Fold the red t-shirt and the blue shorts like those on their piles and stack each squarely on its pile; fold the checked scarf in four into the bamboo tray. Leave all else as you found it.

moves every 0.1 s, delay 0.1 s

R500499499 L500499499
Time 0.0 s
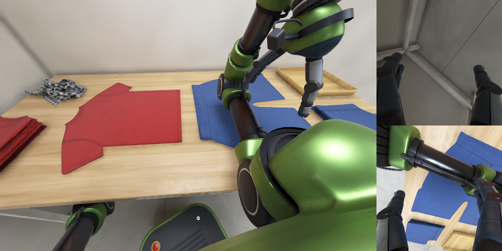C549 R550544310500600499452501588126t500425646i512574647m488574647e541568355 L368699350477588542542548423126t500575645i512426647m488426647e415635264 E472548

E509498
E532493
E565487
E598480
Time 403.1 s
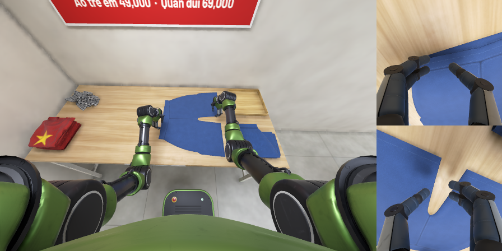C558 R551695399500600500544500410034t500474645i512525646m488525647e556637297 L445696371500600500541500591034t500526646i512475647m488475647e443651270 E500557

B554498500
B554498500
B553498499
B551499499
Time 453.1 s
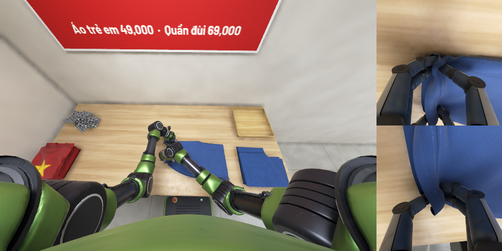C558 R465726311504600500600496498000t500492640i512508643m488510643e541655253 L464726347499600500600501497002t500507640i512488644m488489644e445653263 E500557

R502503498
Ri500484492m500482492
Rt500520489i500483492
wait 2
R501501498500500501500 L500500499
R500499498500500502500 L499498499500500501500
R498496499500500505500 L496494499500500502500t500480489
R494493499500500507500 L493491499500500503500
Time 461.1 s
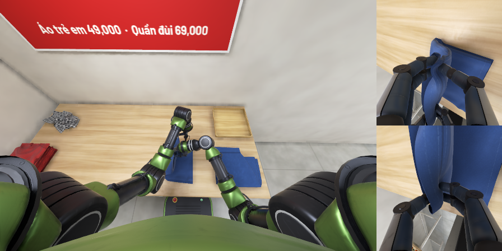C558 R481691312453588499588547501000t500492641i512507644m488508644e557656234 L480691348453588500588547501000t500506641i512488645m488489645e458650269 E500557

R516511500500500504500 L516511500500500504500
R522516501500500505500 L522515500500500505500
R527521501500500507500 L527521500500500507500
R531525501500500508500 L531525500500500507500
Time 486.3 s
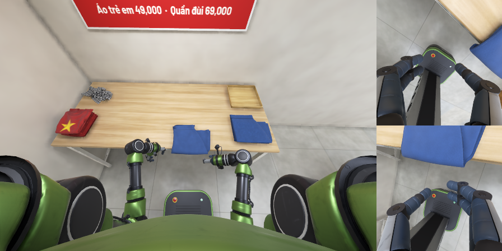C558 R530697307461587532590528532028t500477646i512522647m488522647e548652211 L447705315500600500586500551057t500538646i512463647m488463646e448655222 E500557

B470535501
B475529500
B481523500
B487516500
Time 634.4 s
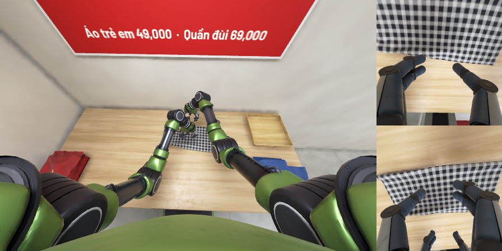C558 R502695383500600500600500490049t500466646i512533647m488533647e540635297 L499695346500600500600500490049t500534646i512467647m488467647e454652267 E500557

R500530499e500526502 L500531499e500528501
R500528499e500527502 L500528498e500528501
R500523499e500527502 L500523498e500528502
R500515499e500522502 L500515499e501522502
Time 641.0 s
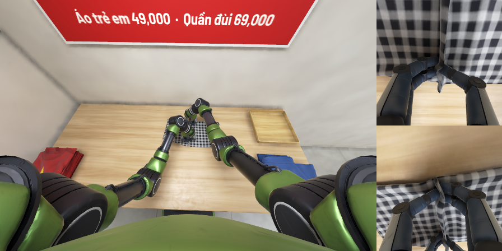C558 R502709382500600500600500490000t500493639i512509643m488509643e540634299 L499709346500600500600500490000t500506639i512491643m488492643e454652265 E500557

R500503499t500496503i500500501m500501501 Lt500505504i500500501m500498502
Rt500495503i500502502m500502502 Lt500505503i500499501m500497502
Rt500495503i500503502m500503502 Lt500505503i500498502
Rm500503502 Lm500497502
Rt500496502i500504502m500504502 Lt500504502i500497502m500495502
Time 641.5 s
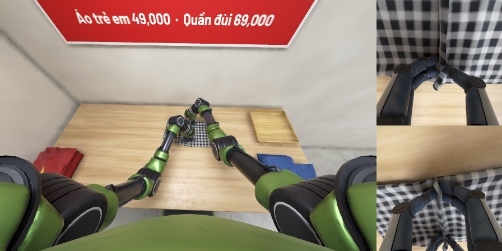C558 R502709383500600500600500490004t500489643i512509644m488509644e540633300 L499708346500600500600500490003t500511643i512491644m488491644e454652266 E500557

Rt500494502i500507502m500507502 Lt500506502i500494502m500493502
Rt500493502i500508502m500508502 Lt500508502i500492502m500492502
Rt500493502i500508502m500508502 L499503499t500508502i500491502m500491502
R501503498t500493502i500508503m500508503 Lt500508502i500491502m500491503
Rt500496502i500505502m500506502 Lt500504502i500496502m500495502
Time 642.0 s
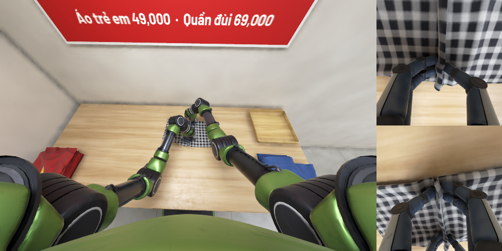C558 R502709383499600500600501490011t500485644i512513645m488513645e540633300 L499708346500600500600500490011t500515644i512487645m488487645e454652266 E500557

Rt500505499i500497500m500498500 L499503499t500496499i500503500m500502500
Rt500516494i500490497m500490497 Lt500486495i500511497m500509497
R501503498t500523488i500483493m500483493 Lt500478490i500517493m500516494
Rt500522488i500483493m500482493 Lt500478488i500518492m500517493
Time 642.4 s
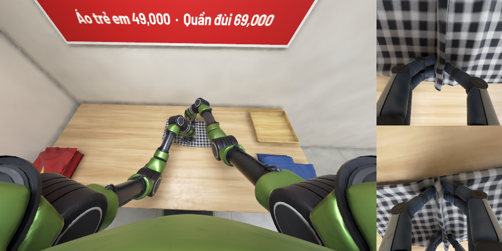C558 R502709383499600500600501490008t500488644i512512645m488513645e540633300 L499708346500600500600500490008t500513644i512488645m488487645e454652266 E500557

Rt500518490i500485494m500484494 Lt500483490i500516493m500515494
R500502499t500519489i500484493m500484493 Lt500482490i500517493m500515494
Rt500520489i500483493m500483493 Lt500481489i500518492m500516493
Rt500520488i500483492m500483492 L500502498m500516492
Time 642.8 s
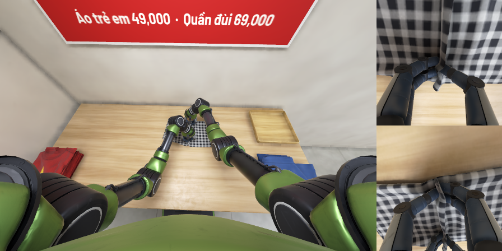C558 R502709383500600500600500490000t500493641i512508643m488508643e540633299 L498709346500600500600500490000t500506641i512492644m488493643e454652266 E500557

L500503499t500480488i500518491m500517492
Rt500521488
Ri500483492
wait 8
R500499499 L500500498
R500495498500501500500 L500497498500501499500
R500491499m500482492 L500493499
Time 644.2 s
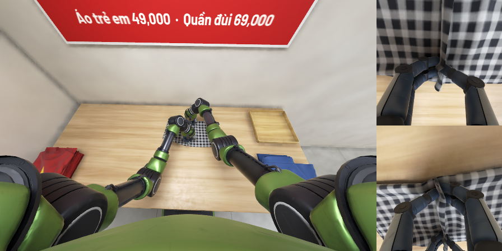C558 R502709383500600500600500490000t500493641i512508644m488508643e540633300 L498709346500600500600500490000t500506641i512493644m488493643e454652266 E500557

R500486499 L500488499
R500481499i500482491 L500483499500500500500i500518491
R500478498 L500479498
R500474499m500482491 L500475499
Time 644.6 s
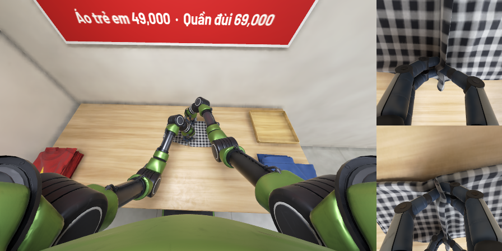C558 R502706382500600500599500489000t500494641i512508644m488508644e540635297 L498706346501600500599499490000t500506641i512493644m488494643e454652265 E500557

R500471499t500520488 L500471499
R500468499 L500468499
R500465499 L500466499
R500464499 L500464499
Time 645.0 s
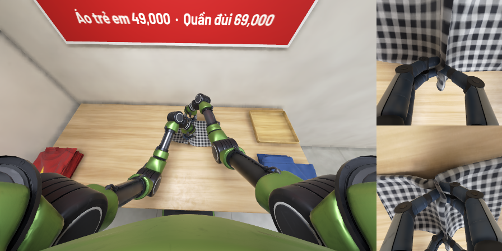C558 R502697382500600500599500489000t500494641i512507644m488507644e541636296 L498697346500600500599500490000t500506641i512493644m488494643e454652266 E500557

R500464499 L500464499
R500466499 L500467498
R500470499 L500471499
R500479499 L500480499
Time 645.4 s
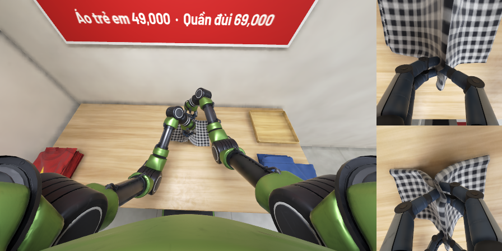C558 R502686382500600500599500489000t500494641i512508644m488507644e541636296 L498686346500600500599500490000t500506641i512493644m488494643e454651268 E500557

hold
hold
hold
hold
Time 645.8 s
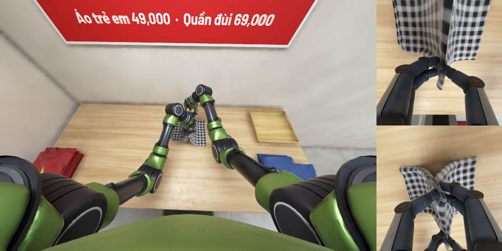C558 R502681382500600500599500489000t500494641i512508644m488507644e540635297 L498681346500600500599500490000t500506641i512493644m488494643e455651269 E500557

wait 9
R500498499 L500498499
R500493499e500492502 L500492499e500493502
R500484499e500483502 L500484499e500484502
R500474499e500475502 L500475499e500476502
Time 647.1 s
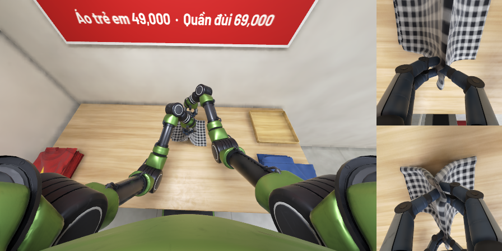C558 R502681382500600500599500489000t500494641i512508644m488507644e540636297 L498681346500600500599500490000t500506641i512493644m488494643e455651269 E500557

R500467499e500471502 L500468498e501472503
R500466499e500470502 L500466498e501471503
R500468499e500470502 L500467498e501471503
R500470499e500470502 L500470499e501471502
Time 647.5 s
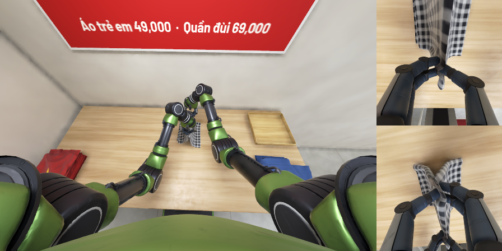C558 R502680382500600500599500489000t500494641i512508644m488507644e540636297 L498680346500600500599500490000t500506641i512493644m488494643e455652269 E500557

R500471499e500470502 L500472499e500471502
R500472499e500470502 L500473499e500471502
R500476499e500471501 L500476499e500471501
R500484499e500477501 L500484499e500478500
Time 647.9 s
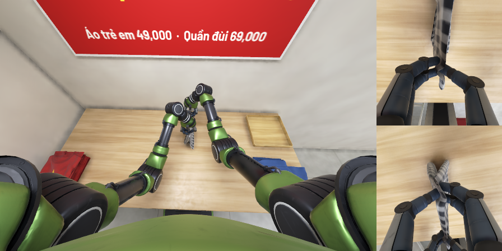C558 R502680382500600500599500489000t500494641i512508644m488507644e540636297 L498680346500600500599500490000t500506641i512493644m488494643e455652269 E500557

hold
hold
hold
hold
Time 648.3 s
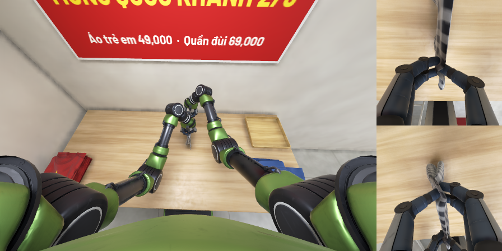C558 R502682382500600500599500489000t500495641i512508644m488507644e540635297 L498681346500600500599500490000t500506641i512493644m488494643e455651269 E500557

L500498498
R500498499
hold
R500498499
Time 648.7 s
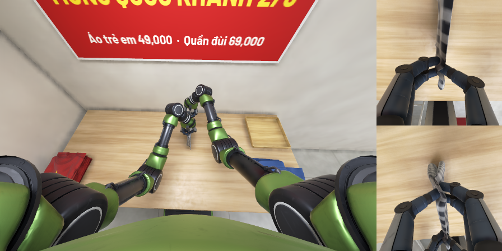C558 R502681382500600500599500489000t500495641i512508644m488507644e540635297 L498681346500600500599500490000t500506641i512493644m488494643e455651269 E500557

R500494499 L500496499
R500490499501499500500 L500491499
R500486499 L500487499
R501485499 L501485499
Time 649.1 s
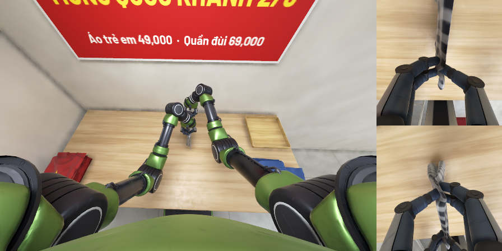C558 R502680382500600500599500490000t500495641i512508644m488507644e540635297 L498680346500600500599500490000t500506641i512493644m488494643e455651269 E500557

R507485504500501501500 L505486504500501502500
R515486510500503502500 L511487510500503504500
R522489516500506503500 L515489516500506505500
R526492518501507504500 L516491519501508506500
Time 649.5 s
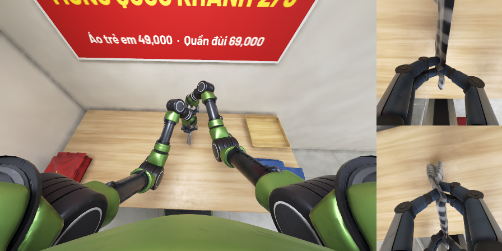C558 R505675384499600501599501488000t500495641i512508644m488507644e541634298 L500676348498600500599502488000t500506641i512493644m488494643e457649272 E500557

R528494518501509505500 L515494520501510507500
R528496517501510505500 L514496519502511508500
R529497516502512506500 L513497519503512508500
R529498515502512506500 L513498520503513508500t500480488
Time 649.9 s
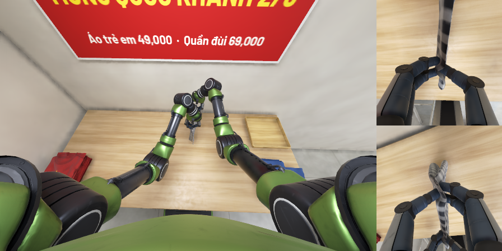C558 R513674390493600502597507479000t500495641i512508644m488507644e545633300 L505674354490600502597510478000t500506641i512493644m488494643e461645280 E500557

R530499515503513506500 L513498521503515509500
R531499515503514506500 L513499522504516509500
R532499515503516507500 L512499522504517510500i500518491
R532498514504516507500 L512499523505517510500
